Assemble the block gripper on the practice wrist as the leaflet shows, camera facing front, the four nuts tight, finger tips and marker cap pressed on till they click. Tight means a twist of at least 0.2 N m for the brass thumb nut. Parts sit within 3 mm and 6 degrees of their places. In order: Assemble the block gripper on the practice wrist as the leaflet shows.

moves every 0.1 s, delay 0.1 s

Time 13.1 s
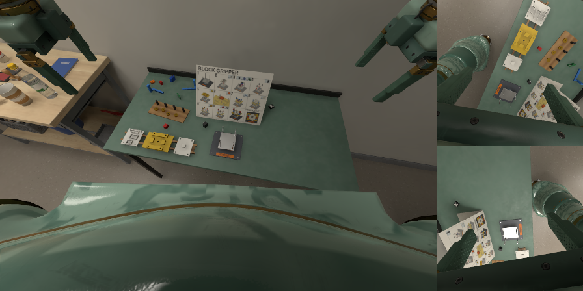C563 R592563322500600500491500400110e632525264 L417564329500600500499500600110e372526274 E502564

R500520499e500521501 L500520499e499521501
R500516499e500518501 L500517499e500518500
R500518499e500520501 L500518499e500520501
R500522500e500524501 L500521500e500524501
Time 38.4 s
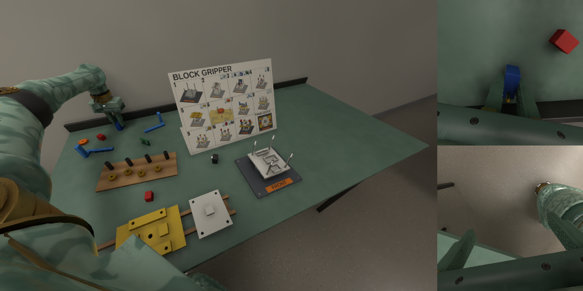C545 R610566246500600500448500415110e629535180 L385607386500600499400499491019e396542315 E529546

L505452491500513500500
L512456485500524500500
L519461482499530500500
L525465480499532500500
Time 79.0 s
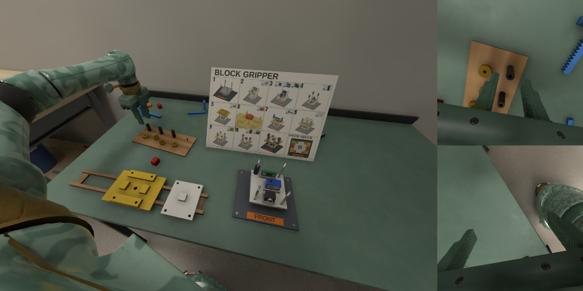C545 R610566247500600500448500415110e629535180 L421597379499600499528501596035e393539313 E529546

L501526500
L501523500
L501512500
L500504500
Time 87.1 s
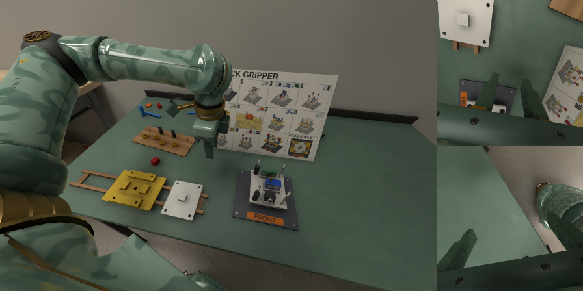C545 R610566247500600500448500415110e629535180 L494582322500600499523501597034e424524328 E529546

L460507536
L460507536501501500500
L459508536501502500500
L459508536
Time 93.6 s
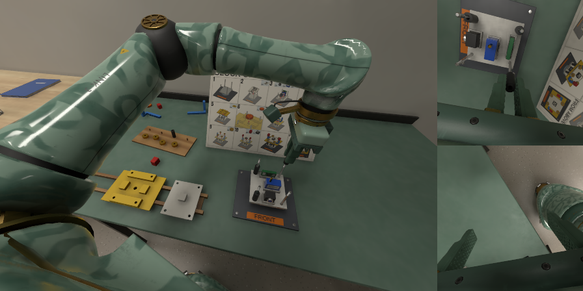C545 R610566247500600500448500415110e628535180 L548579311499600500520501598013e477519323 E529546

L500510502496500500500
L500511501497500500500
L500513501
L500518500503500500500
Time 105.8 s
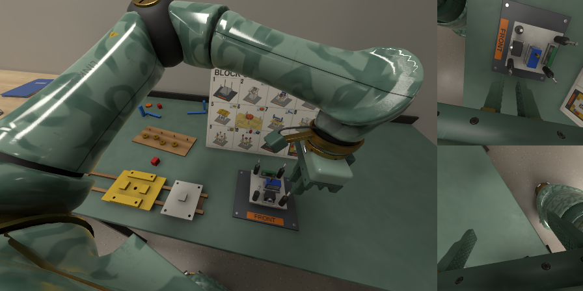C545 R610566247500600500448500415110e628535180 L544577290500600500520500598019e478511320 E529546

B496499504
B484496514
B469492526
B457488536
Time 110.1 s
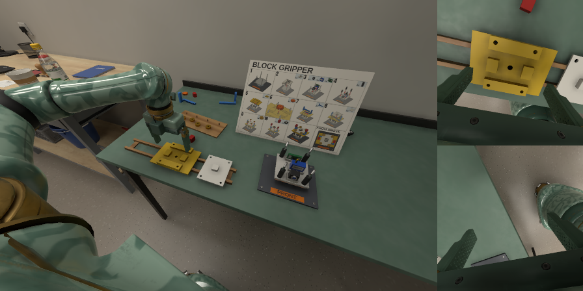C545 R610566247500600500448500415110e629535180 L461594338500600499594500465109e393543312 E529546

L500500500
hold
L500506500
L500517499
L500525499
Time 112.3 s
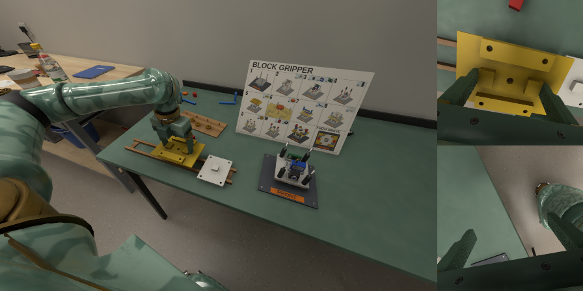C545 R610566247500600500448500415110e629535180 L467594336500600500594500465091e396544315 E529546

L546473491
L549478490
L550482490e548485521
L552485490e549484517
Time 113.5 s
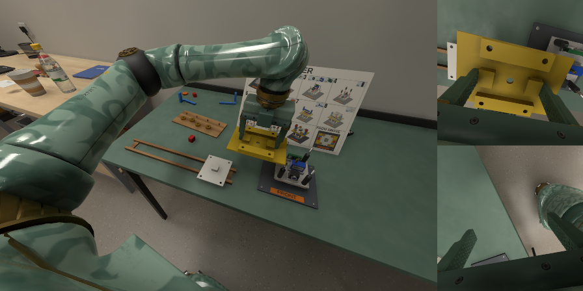C545 R610566247500600500448500415110e628535180 L535577324498600499594501465091e464530330 E529546

L553501490
L552502491
L544504492
L532504494
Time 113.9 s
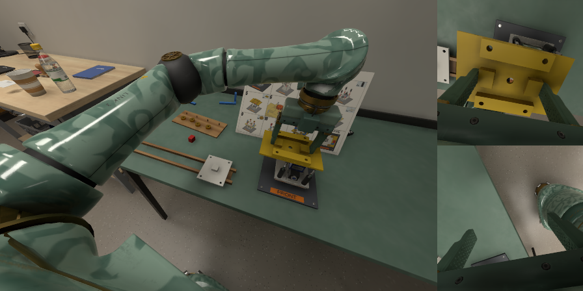C545 R610567247500600500448500415110e628535180 L557578320498600500594502465091e485531322 E529546

L517502497
hold
hold
hold
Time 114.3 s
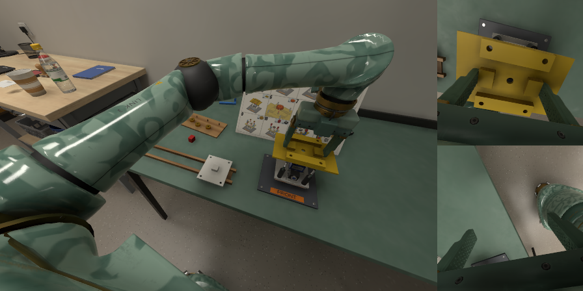C545 R610566247500600500448500415110e629535180 L561578319499600500594501465091e489532319 E529546

hold
hold
hold
L499500501
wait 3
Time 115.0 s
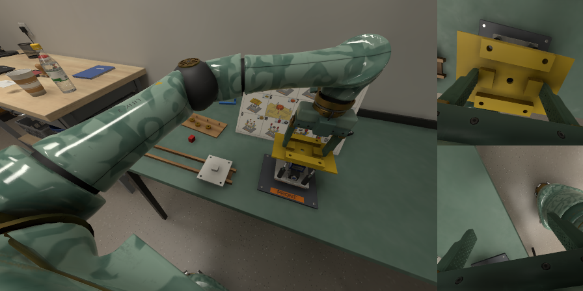C545 R610567247500600500448500415110e628535180 L561579319499600500594501465091e489532319 E529546

L500503499
L500507498
L500507499
L499504500
L499503500
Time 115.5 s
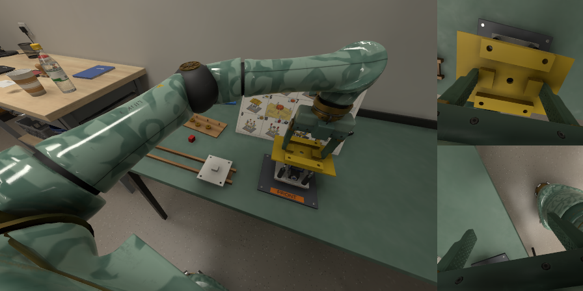C545 R610567247500600500448500415110e628535180 L561581319499600500594501465091e489534320 E529546

L499505499
L500508499
L500510499
L500511500
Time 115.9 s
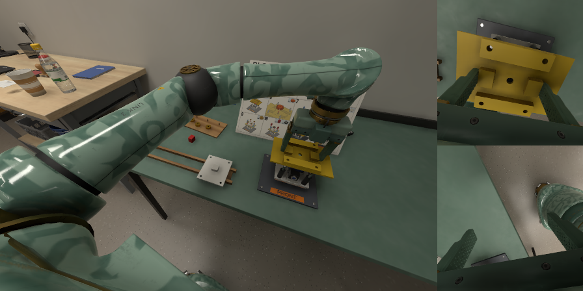C545 R610566247500600500448500415110e628535180 L561584319499600500594501465091e489536320 E529546

L499510500
hold
hold
L500499500
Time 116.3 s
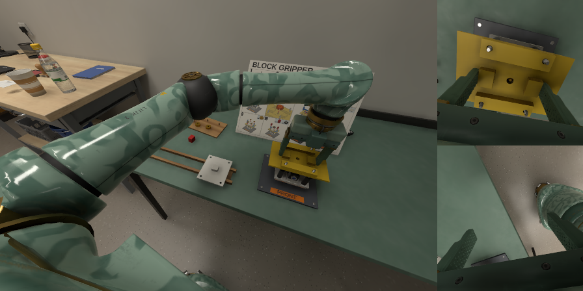C545 R610566247500600500448500415110e628535180 L561588319499600500594501465091e489538320 E529546

hold
L500500499
L499503499
L499507499
L499507500
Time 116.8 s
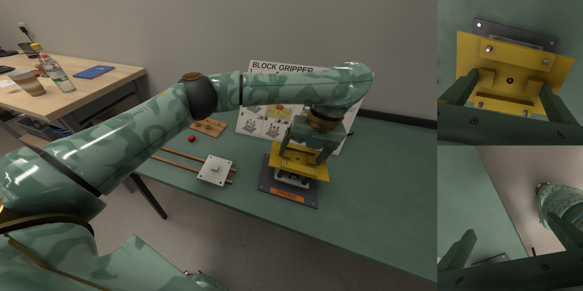C545 R610567247500600500448500415110e628535180 L561589319499600500594501465091e489539320 E529546

L500505500
hold
hold
hold
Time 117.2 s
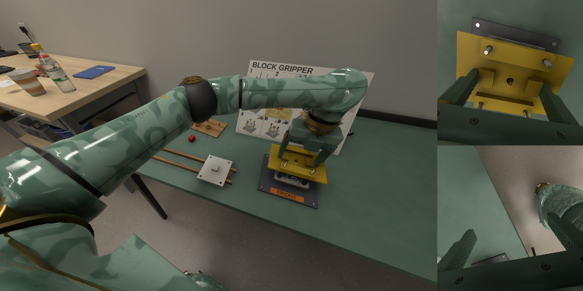C545 R610566247500600500448500415110e629535180 L561591319499600500594501465091e489540320 E529546

L499501499500500500511
hold
L500500500
L500499500
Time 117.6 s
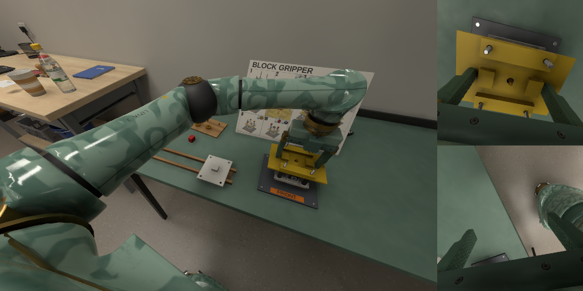C545 R610567247500600500448500415110e628535180 L561591319499600500594501465102e489541320 E529546

L500492500
L499479499
L499469499
L500467500
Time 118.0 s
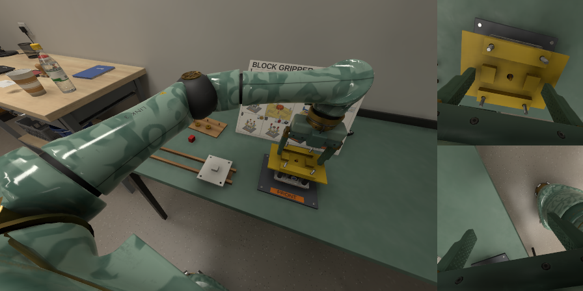C545 R610566247500600500448500415110e628535180 L561584319500600500594500465102e489536320 E529546

L500474500
L500488499
hold
hold
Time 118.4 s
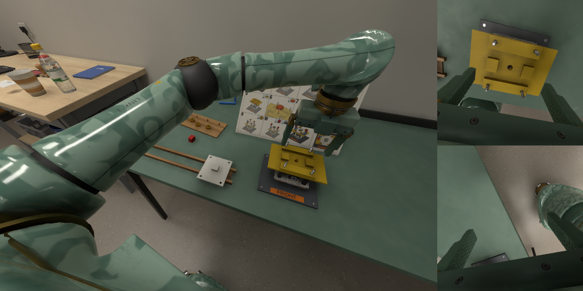C545 R610567247500600500448500415110e628535180 L561577319499600500594501465102e489532319 E529546

L499499500
B501505493
B504514481
B507525467
B511534455
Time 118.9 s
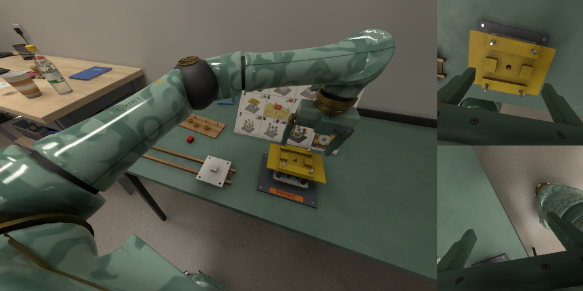C545 R610567247500600500448500415110e626535180 L561577319499600500594501465102e489532321 E529546

B514542445
L500500500 B517549435
B518553428
B519556425
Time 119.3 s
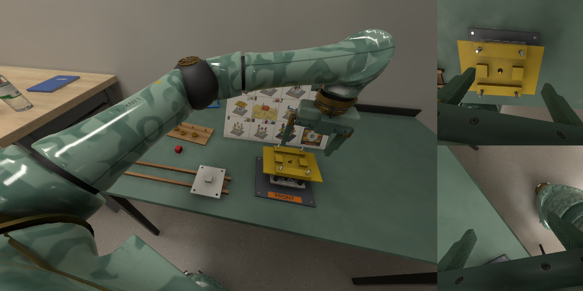C545 R610566247500600500448500415110e626535179 L561577319499600500594501465102e490532321 E529546

B520557424
B520555426
B518552430
B516547437
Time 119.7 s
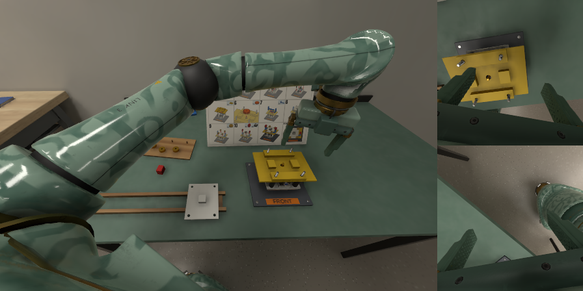C545 R610566247500600500448500415110e626535179 L561577319499600500594501465102e491532321 E529546

B513541446
B510532458
B507522470
B504511484
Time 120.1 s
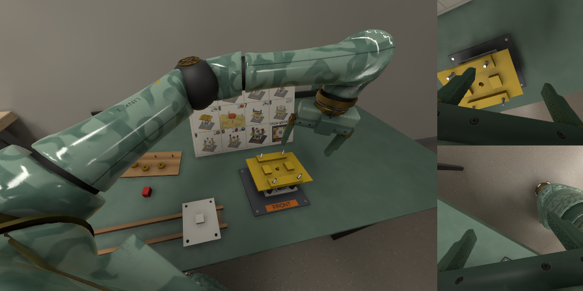C545 R610566247500600500448500415110e628535180 L561577319499600500594501465102e490532320 E529546

hold
hold
hold
hold
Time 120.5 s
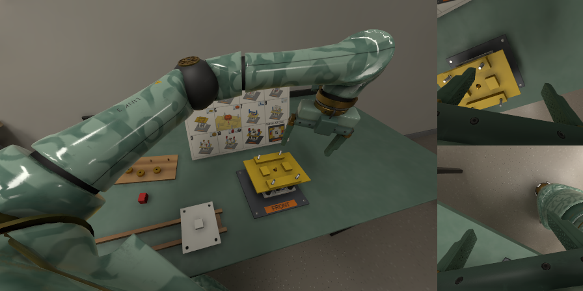C545 R610567247500600500448500415110e628535180 L561577319499600500594501465102e489532319 E529546

hold
hold
L478494501500496500460
L456489503500492500460
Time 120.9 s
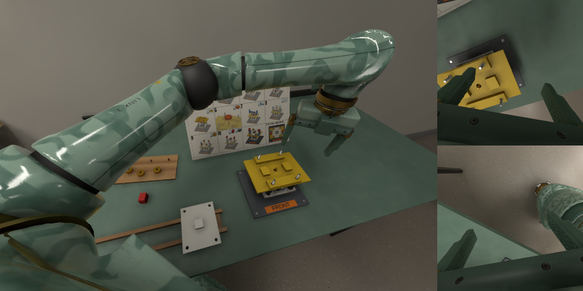C545 R610567247500600500448500415110e628535181 L558576319499600500594501467090e486531321 E529546

L444487505500490500466
L445489505499489500500
L446490506499489501500
L446492507499490501500
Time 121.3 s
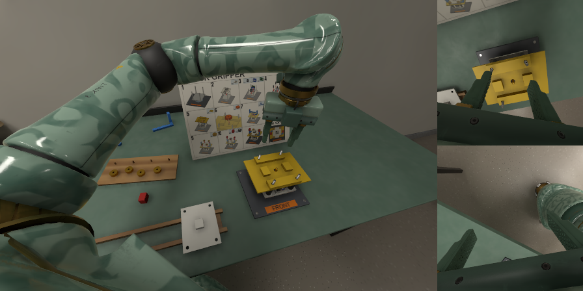C545 R610567247500600500448500415110e628535180 L535572321500600500598500482056e463526330 E529546

L444492508500490501500
L444493508500490501500
L446494509499490501500
L446495510499489501500
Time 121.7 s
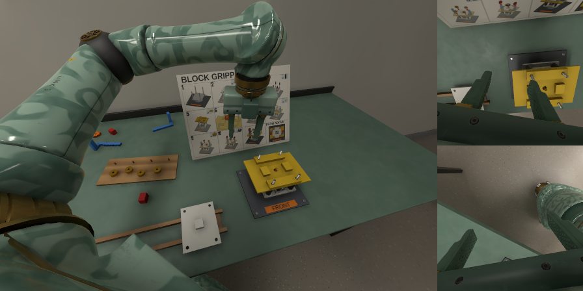C545 R610567247500600500448500415110e629535180 L512569325501600500600499496056e440524331 E529546

L445497510499489501500
L445497510500490501500
L445498511500490501500
L445498512500489501500
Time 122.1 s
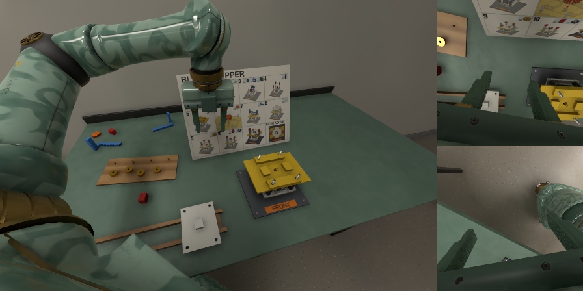C545 R610566247500600500448500415110e629535180 L490568330501600500599499512056e418525326 E529546

L445499513500489501500
L445500513499490501500
L446501512499490501500
L446502513500490501500
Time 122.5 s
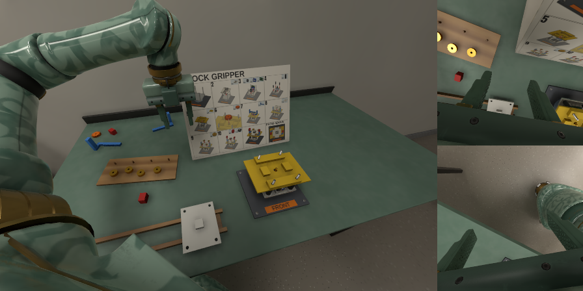C545 R610566247500600500448500415110e629535180 L467568335501600499596500527056e398529316 E529546

L447503514500490501500
L447504514500489501500
L445504514500489501500
L446505515500490501500
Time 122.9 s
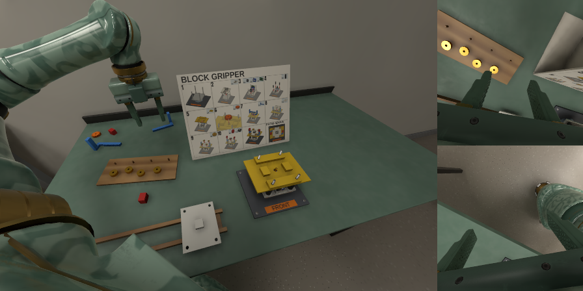C545 R610566247500600500448500415110e629535180 L444570341501600499591500541056e385535304 E529546

L447506516500490501500
L447508516500489501500
L446509516501489501500
L447510516501490501500
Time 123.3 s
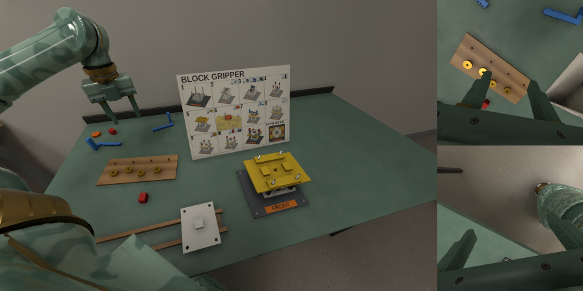C545 R610566247500600500448500415110e629535180 L422573348500600499584500555056e379540294 E529546

L448511516500490501500
L448512517500490501500e494507490
Re499502501 L448514518501489501500e497507493
L449517518501489501500e498504495
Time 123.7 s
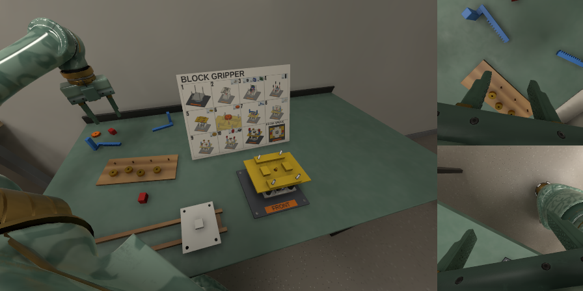C545 R610566246500600500448500415110e628535180 L401578355500600499575501566056e376542290 E529546

L450518518501490501500e500501499
L452520518500490501500e502500504
L453523520500489501500e506499509
L455526520501490501500
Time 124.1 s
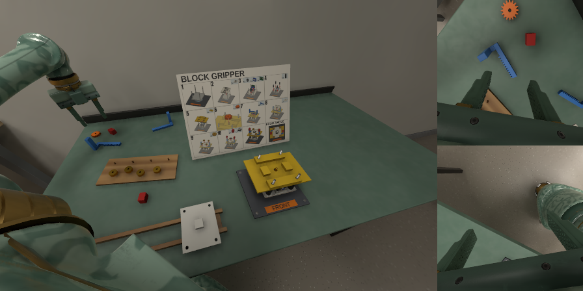C545 R610566246500600500448500415110e629535180 L381587363500600498564501577056e377541292 E529546

L458529520501490501500
L461531520501490501500
L468528517501489501500e517495524
L477522513502490502500e515497521
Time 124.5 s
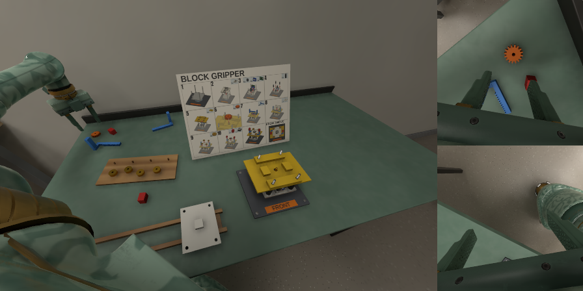C545 R610566246500600500448500415110e629535180 L365599371501600498551501586056e384540302 E529546

L487511507502494502500e508497512
Le503500504
hold
hold
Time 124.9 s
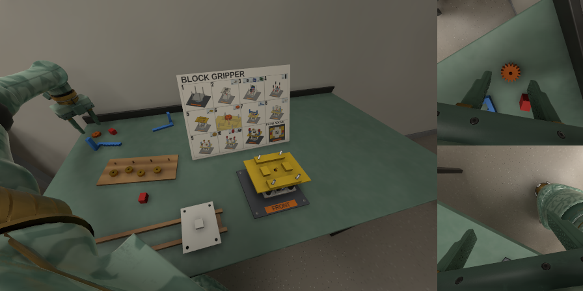C545 R610567247500600500448500415110e629535180 L362603373499600500547501588056e386540305 E529546

L500514500
L501527500
L501524500
L500512500
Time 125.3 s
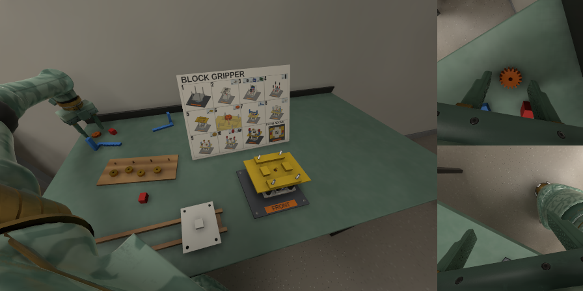C545 R610566247500600500448500415110e629535180 L362611373499600500547501588056e387542306 E529546

hold
L500500500
hold
L500500500500500499460
L499500500500500499460
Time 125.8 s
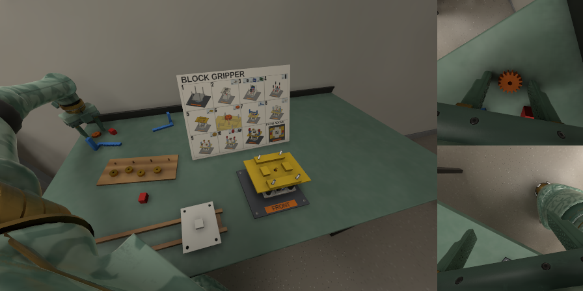C545 R610566247500600500448500415110e629535180 L362612373499600500547500588054e388542307 E529546

L499499500500500500461
L500499499
L501496499
L500489500
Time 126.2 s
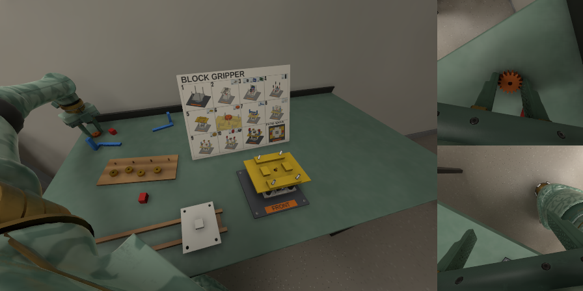C545 R610566247500600500448500415110e629535180 L362612373500600500547500588034e388542307 E529546

L506478498500499500500
L518466493500496500500
L529461489500495500500
L537464486499495500500
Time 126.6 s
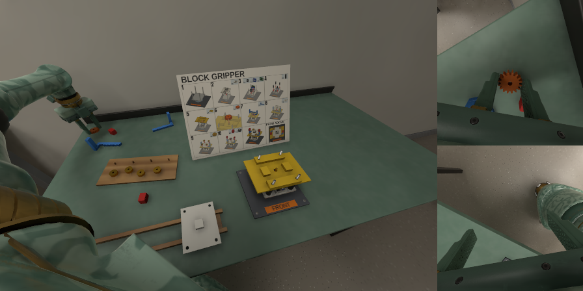C545 R610566247500600500448500415110e629535180 L367601372499600501543500590034e382541299 E529546

L542471485499495499500
L546476485499494499500
L548480483499494499500
L549483483499495499500
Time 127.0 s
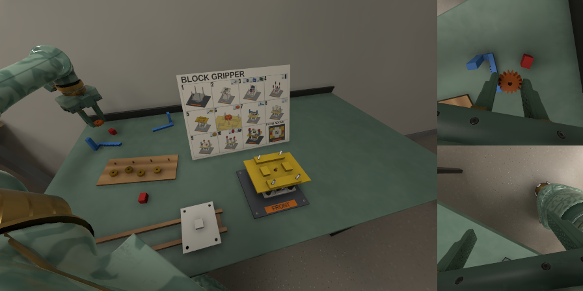C545 R610566247500600500448500415110e629535180 L385589366499600501536500593034e378542293 E529546

L550485482499495499500
L550487482498495499500
L551488482498495499500
L552490482499495499500
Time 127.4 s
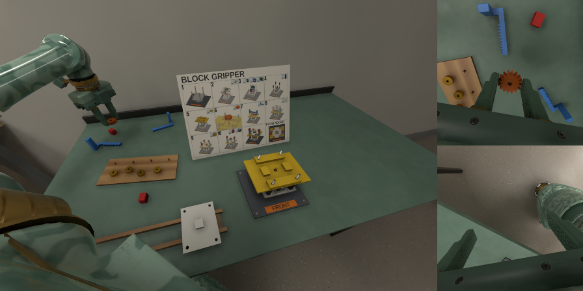C545 R610566247500600500448500415110e629535181 L406583358499600500529500596034e378541293 E529546

L552491482499494499500
L552492482499494499500
L552493482499495499500
L552494482499495500500
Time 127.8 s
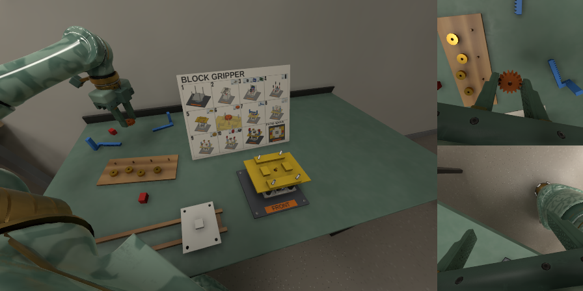C545 R610566247500600500448500415110e629535181 L425579352499600500521500598034e380539297 E529546

Re501500500 L552494482499495500500e517488522
Re501500500 L552495481499495499500e520485523
L551495482499495499500e522485524
L552497482499495499500e525485526
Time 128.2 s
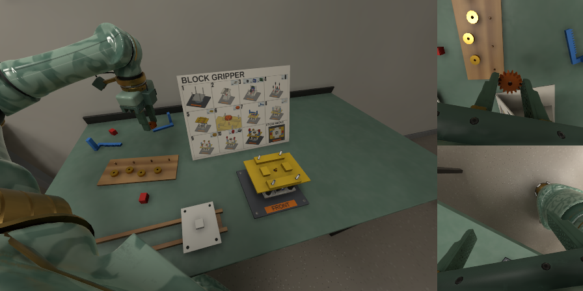C545 R610567247500600500448500415110e629536181 L447577345499600500514500599034e387535306 E529546

L553497482499494499500
L552497481500494499500
L551498481500495499500
L552499481500495499500
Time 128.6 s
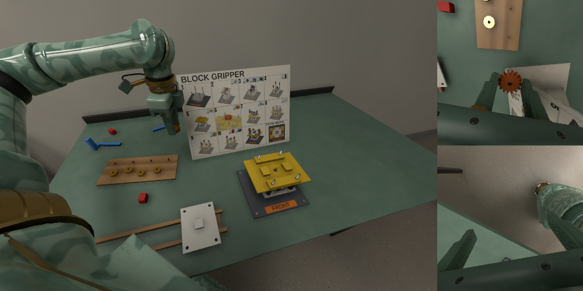C545 R610566247500600500448500415110e629535181 L471575336499600500504500600034e404526319 E529546

L552500482499495499500
L552500482499495500500
L552500482499495499500
L552501481500494499500
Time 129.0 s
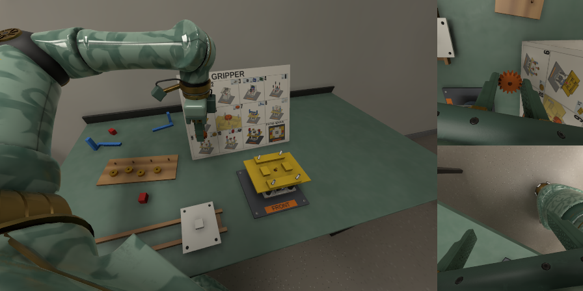C545 R610566247500600500448500415110e629535181 L490575330499600500498500600034e419522326 E529546

L551501481500494499500
L552502482500495499500
L552503482500495499500
L552504481500495499500
